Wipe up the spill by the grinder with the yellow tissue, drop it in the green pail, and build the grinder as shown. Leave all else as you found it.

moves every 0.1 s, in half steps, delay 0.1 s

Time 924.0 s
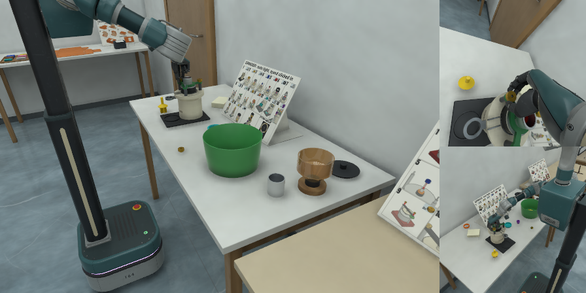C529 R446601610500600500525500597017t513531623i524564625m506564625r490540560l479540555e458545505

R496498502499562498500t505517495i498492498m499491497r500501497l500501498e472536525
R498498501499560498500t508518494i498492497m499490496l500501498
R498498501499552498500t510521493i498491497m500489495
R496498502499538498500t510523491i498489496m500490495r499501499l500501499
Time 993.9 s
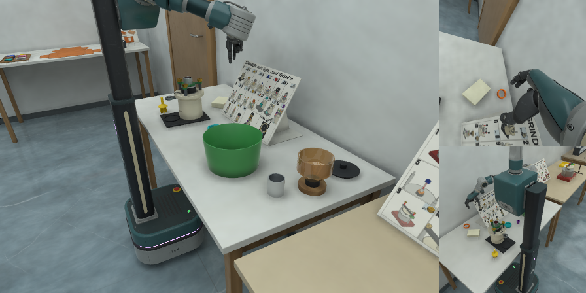C529 R514585631499600500526500597074t515502624i524591625m506591625r490540566l479539560e515533525

R532552545499558498500
R532554545501558497500
R531554543500558496500
R530556541498560496500
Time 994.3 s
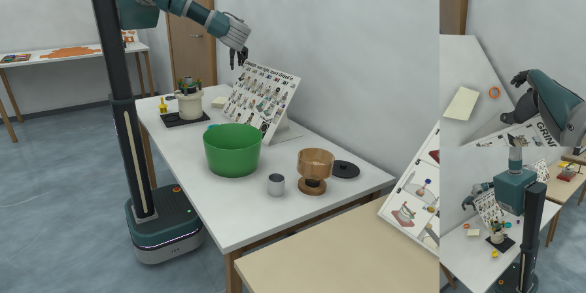C529 R522596641499600500563501577074t515502624i524591625m506591625r490540566l479539560e511544538

R527560540498560496500
R525562537501558497500e468540574
R523566531501558497500e466534574
R521568528500556496500
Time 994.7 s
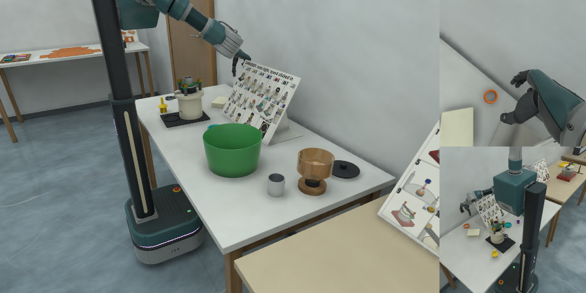C529 R528609648499600500590501544074t515502624i524591625m506591625r490540566l479539560e504553553

R518576527498538496500
R514584524499518498500
R513588516
R507586510
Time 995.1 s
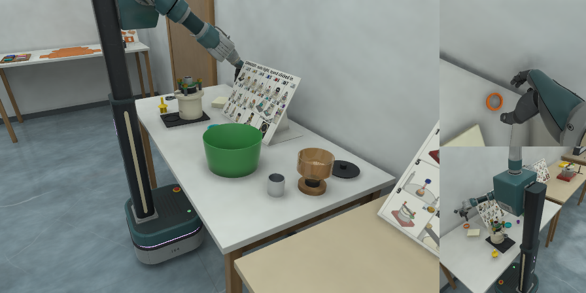C529 R531627653499600500596501527074t515502624i524591625m506591625r490540566l479539560e496559565

R502568504e479510529
R498548501
R500524500
R497510499
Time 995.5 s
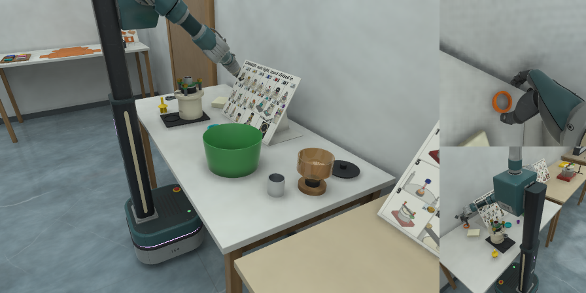C529 R532638654499600500596501527074t515502624i524591625m506591625r490540566l479539560e492560569

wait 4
R498498501
hold
R500498500
hold
hold
hold
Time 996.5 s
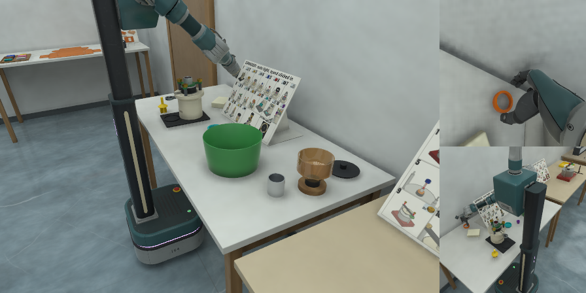C529 R532638654500600500596500528074t515502624i524591625m506591625r490540566l479539560e492560569

R496516500
R493532499t500503500i500497500m500497500
R493538499t500505500m500498500
R496534500501500497500t501514500i499493500m500493500r500500498l500501498
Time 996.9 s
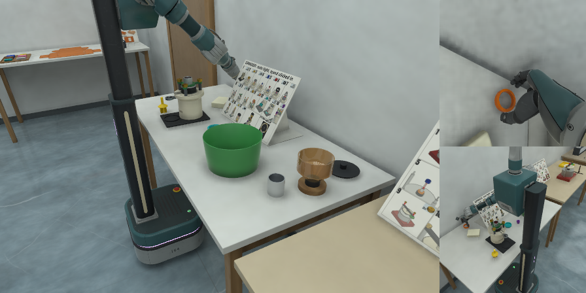C529 R532643654500600500596501528069t515504624i524589625m506589625r490540566l479539560e490561571

R497526499t500503500i500498500m500498500r500500501l501500500
R497518499t500498500i500501500r500500501
Rm500502500l500500501
R496508497t500494500
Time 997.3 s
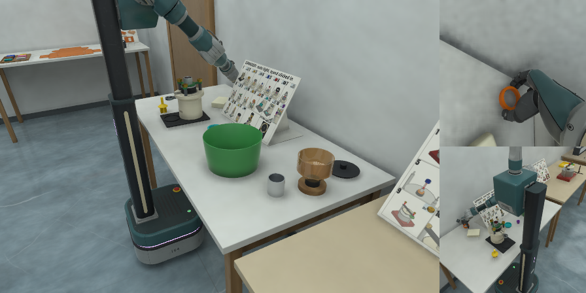C529 R532647654500600500596500528061t515510624i524587625m506587625r490540566l479539560e488562573

Rt500494500
Rt500493500
Rt500501500i500498500m500497500
Rt500504500i500495500m500495500
hold
Ri500495500m500495500
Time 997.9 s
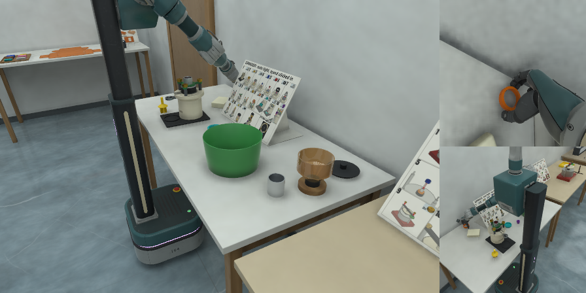C529 R532647654501600500596499527061t514508624i523585625m506583625r490540566l478539560e488562574

Rt501505500i500495500m500495500
R496508497i500495500m500495500
Ri500495500m500495500
Ri500495500m500495500
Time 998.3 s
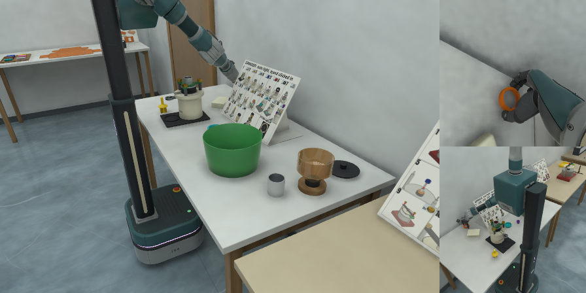C529 R532647654501600500596499527058t514508624i524584625m506578625r490540566l478539560e488562574

Rt501501500i500495500m500501500
Ri500495500m500501500
Ri500495500
Ri500495500
hold
Ri500495500
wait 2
Rt501509500i499496500m500497500r500500499
Rt501518499i499492500m500493499r500500497l501500497
Rt502525497i499489499m500490497
Rm500489497r500500497
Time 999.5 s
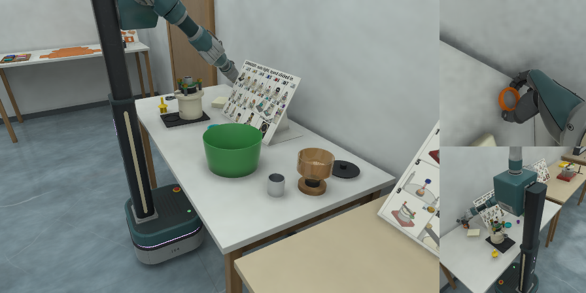C529 R532647654501600501596499527054t514510624i523581625m506578625r490540565l479539559e488562574

R496508497t501523497i500489499m500486497r500500497l501500498
Rm499485497r500500497l501500498
Rr500500497l500500498
Rr500500497l500500498
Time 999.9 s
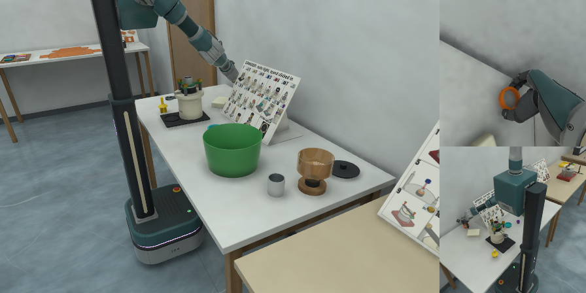C529 R532647654501600501596499527051t515511624i524578625m506577625r490540561l479539555e488562574

hold
Rm500487496r500501497l500501498
hold
hold
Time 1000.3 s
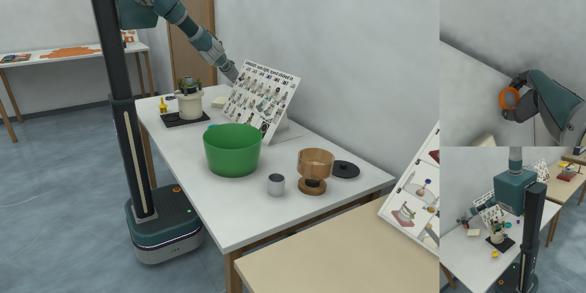C529 R532647654501600501596499527051t515511624i524577625m506577625r491541557l479540552e488562574

R495486498498496501500r499501499l500501499
R495462498498488501500
R497430499501470502500e549480446
R496410497501452502500i499492499r500502499l500501499e564466432
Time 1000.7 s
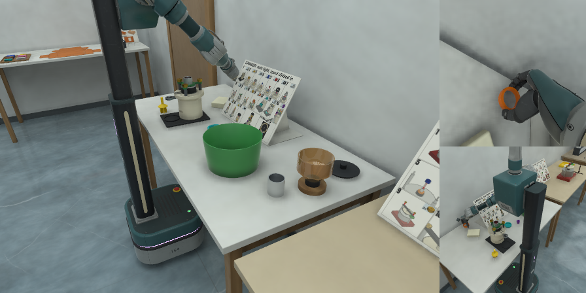C529 R531639654500600500593500537050t515511624i524577625m506577625r490541557l478541552e493561567

R493398495498442501500e568454430
R487396496498438501500e564446436
R479396495499436503500e560438442
R471398492499436503500e556434447
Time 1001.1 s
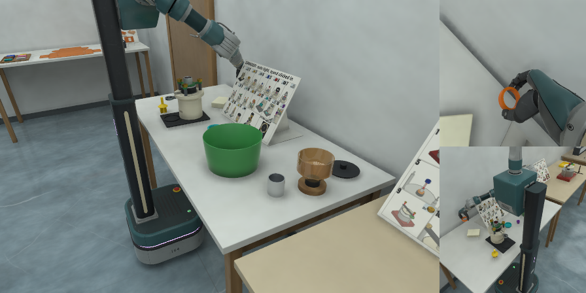C529 R529618652501600500569500573051t515511624i524577626m506577625r490543556l478542551e506550553

R460402487501436502500e548432449
R447410480501436502500
R434422471499436503500
R422436466499436503500
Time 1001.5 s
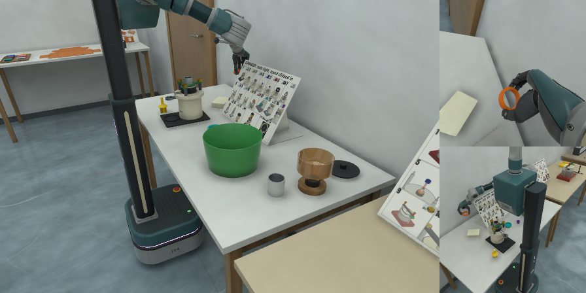C529 R519599648501600500529499596051t515511624i524577626m506577625r490543556l478542551e515537543

R415446460499436503500
R414454454499436503500
R416458449500436504500
R416462444499436503500e511462468
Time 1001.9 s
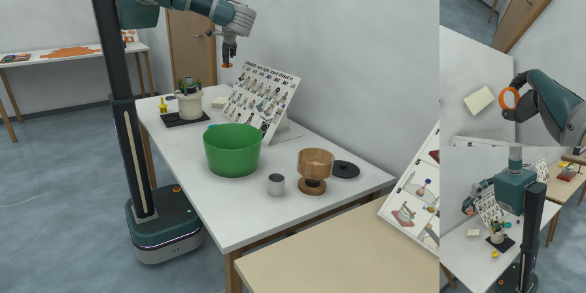C529 R502589638501600500484500599051t515511624i524577626m506577625r490543556l478542551e518529534

R416464441499436503500e508466471
R416466440499436503500t500524497e504474473
R417466439499436503500
R416470437499436503500
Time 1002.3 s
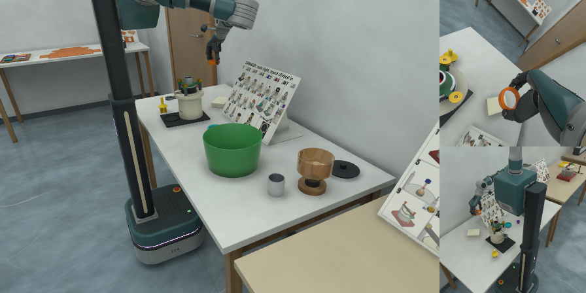C529 R485582625501600501442500581050t514511625i524577626m506577625r490543556l478542551e519523528

R418472436499436503500
R417478434499436503500
R419488433498436501500e501496502
R419502433496436502500e503500510
